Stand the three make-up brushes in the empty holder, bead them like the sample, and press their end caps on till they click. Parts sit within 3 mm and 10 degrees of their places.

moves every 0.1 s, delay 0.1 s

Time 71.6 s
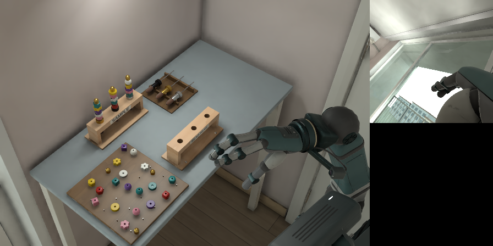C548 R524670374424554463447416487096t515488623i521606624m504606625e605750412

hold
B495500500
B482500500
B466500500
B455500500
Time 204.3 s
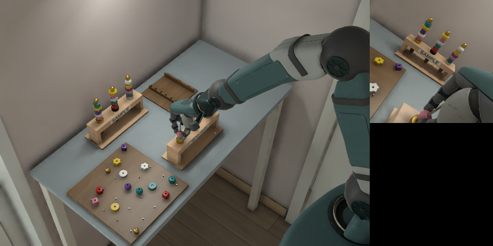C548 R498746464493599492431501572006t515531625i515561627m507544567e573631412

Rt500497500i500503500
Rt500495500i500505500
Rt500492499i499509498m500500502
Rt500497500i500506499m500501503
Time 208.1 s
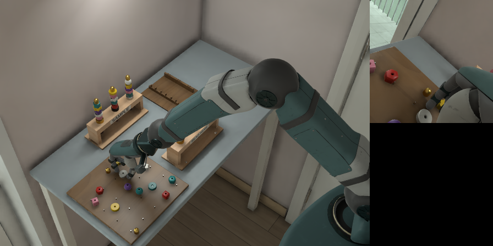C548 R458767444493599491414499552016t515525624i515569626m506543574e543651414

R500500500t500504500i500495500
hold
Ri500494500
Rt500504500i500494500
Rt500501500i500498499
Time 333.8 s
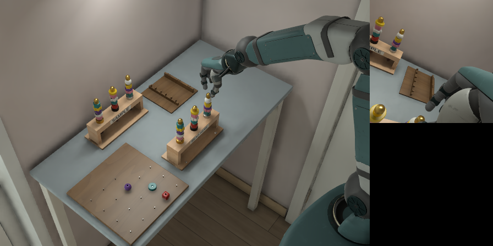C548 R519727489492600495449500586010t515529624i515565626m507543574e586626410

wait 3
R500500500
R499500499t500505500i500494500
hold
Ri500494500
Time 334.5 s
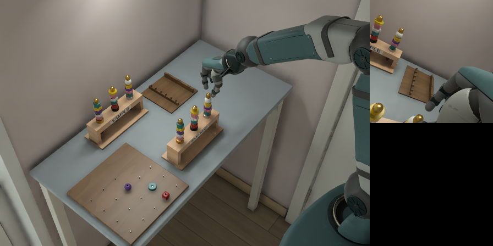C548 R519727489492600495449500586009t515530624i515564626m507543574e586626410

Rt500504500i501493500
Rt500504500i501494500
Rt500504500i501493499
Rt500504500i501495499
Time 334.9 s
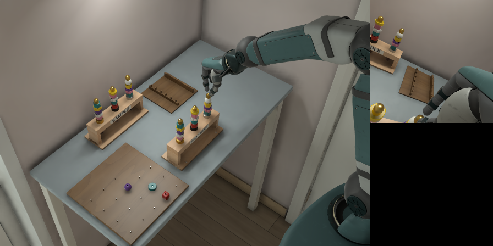C548 R519727489492600495449500586000t515535624i516556626m507543574e586626410

Rt500504500
Rt500504500
R500503500t500505500
R500506500t500503499i500497499
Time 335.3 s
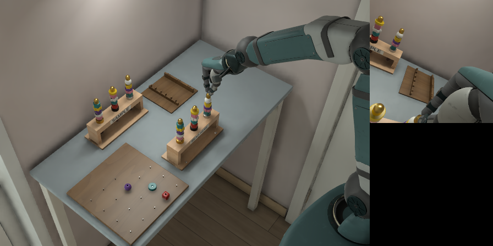C548 R519727489492600495449500586000t515539624i517552625m507543574e586626410

R500508500t500504499i500495499m500500497
R500509500
R501510500t501506498i501494498m500500497
R501512500i501494498m500500497
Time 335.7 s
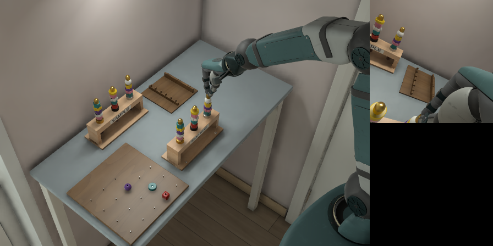C548 R519729489491600496449499586000t515540625i517551625m507543572e585627411

R501512499m500500497
R501512499m500500497
hold
Rm500501498
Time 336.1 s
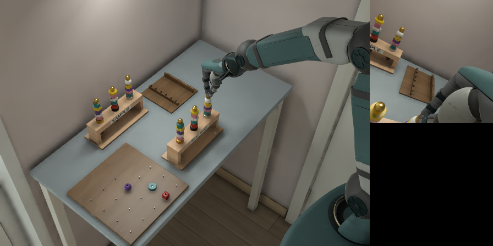C548 R519729489491600496449499586000t515539625i517550625m507543568e585627412

R501511499
R501505499
R501499499
R501496500t500502499i500499500m500500502
R500495500t500495500i499508501m500499505
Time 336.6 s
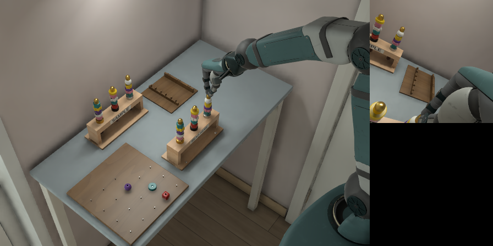C548 R519729489492600495449500586000t515539625i517551625m507544567e586627411

R500496500t500490500i498514500m499499507
R500499500t500490500
R500504500m500500502
R500508500m500500501
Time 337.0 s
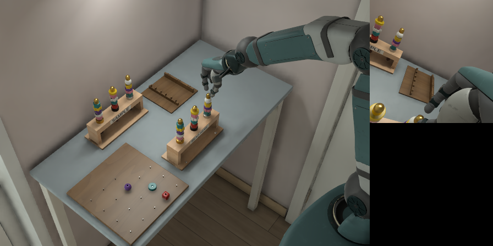C548 R519728489492600495449500586007t515531624i515562625m506543574e586627411

R500510500
R500509500i500501500
R500506499
hold
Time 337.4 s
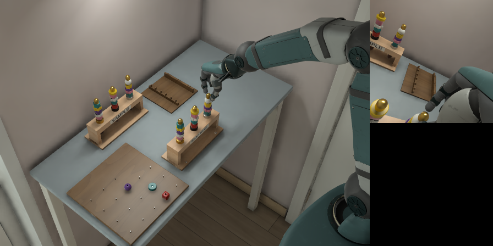C548 R519731489492600495449500586010t515529624i515564625m506543574e585627412

R500500500
Rt500505500i500495500
hold
Rt500505500i500495500
Rt500505500i501495500
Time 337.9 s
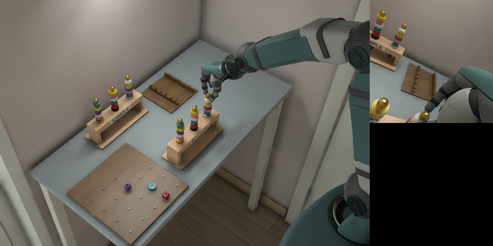C548 R519732489492600495449500586006t515532624i515561626m506543574e585627412

Rt500502500i500499500
Rt501503499i501496499m500500499
Rt501504498i501495498m500500497
R500497500t501506498i501493498
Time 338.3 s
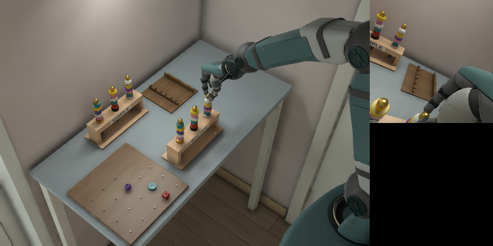C548 R519732489492600495449500586003t515534625i516560626m506543574e585627412

R500494500t500506499m500500497
R500494500m500500497
Rm500500497
hold
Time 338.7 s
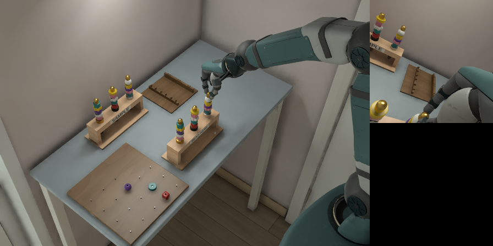C548 R519730489492600495449500586002t515534625i516559626m506544570e585627412

hold
R500503500
R500506500t500504499i500496499m500500499
Rt500501500i500499500
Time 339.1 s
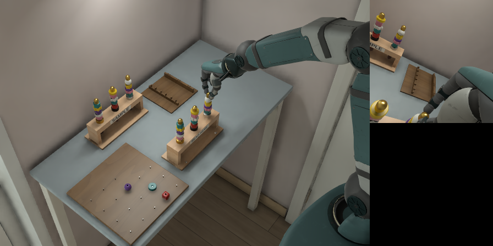C548 R519731489492600495449500586002t515534625i516559626m506544569e585627412

Rt500499500i500501500m500500501
Rt500497500i500503500m500500501
Rt500495500i500505500
Rt500495499i499506499m500500502
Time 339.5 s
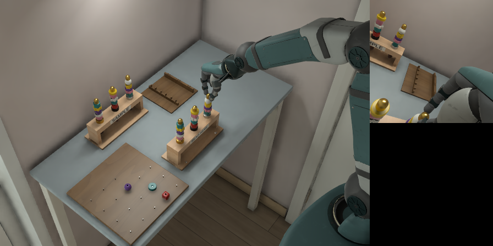C548 R519731489492600495449500586005t515532625i516561626m506544569e585627412

Rt500497500i499504500
Rm500500502
Rm500500502
Ri500499500m500500502
Rm500500502
Rm500500502
hold
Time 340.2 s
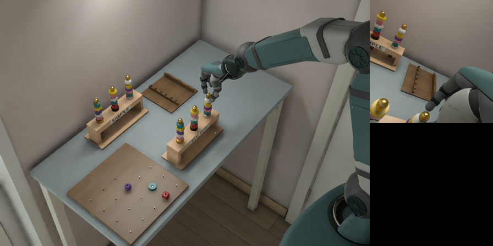C548 R519731489492600495449500586011t515528625i515565626m506544572e585627412

R500499500
R501492500
R502483498t500496500i500505500
R507473492t500494500i500507500
R512467486
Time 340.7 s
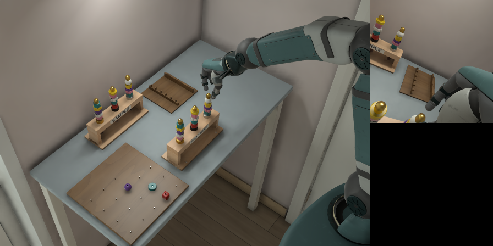C548 R520727488492600495449500586014t515526625i515567626m506544574e586626410

R517466480
R519469477
R516476481
R511483486
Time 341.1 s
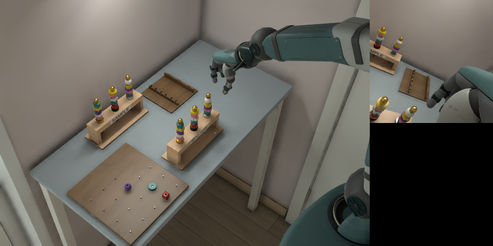C548 R526713480492600496449499586021t514522625i515572626m506544574e596623398

R506492493
hold
R500500500
hold
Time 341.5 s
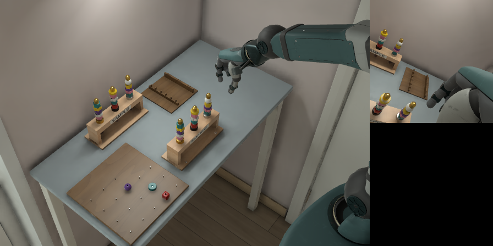C548 R529710477492600496449500586021t514522625i515572626m506544574e600622393

hold
R500500500500500500500
hold
hold
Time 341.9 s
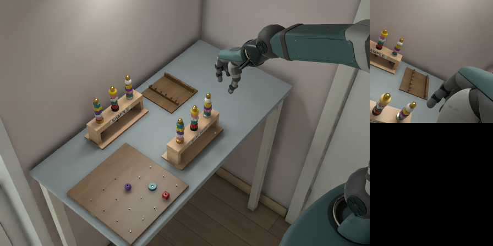C548 R529710477492600495449500586021t514522625i515572626m506544574e600622393

hold
hold
hold
hold
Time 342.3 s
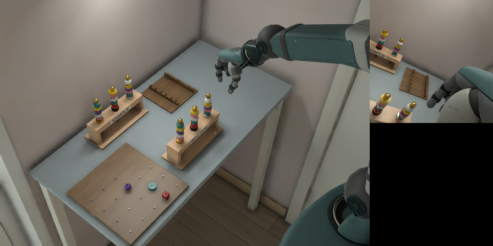C548 R529710477492600495449500586021t514522625i515572626m506544574e600622393

done
